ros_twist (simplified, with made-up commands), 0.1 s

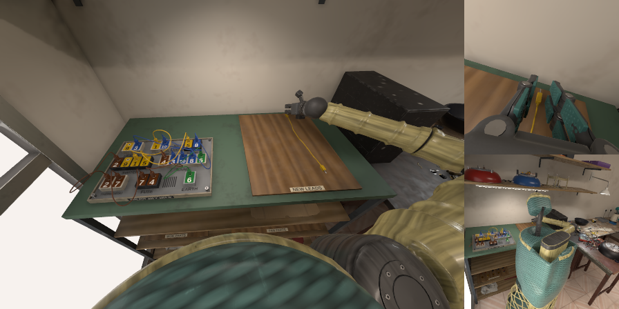R 724 -628 76, 83 -24 -50, -28 -96 0, 26. Base. Head -22 46. Camera 125 -35 521, 64 -26 -72, -38 -93 0

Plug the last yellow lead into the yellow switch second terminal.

twist: {linear: {x: 0.022, y: -0.011, z: -0.039}, angular: {x: 0.00, y: 0.00, z: 0.00}}
gripper: {position: 0.026}
cmd_vel: {linear: {x: 0.000, y: 0.000}, angular: {z: 0.00}}
head: {pan: 0.00, tilt: 0.00}
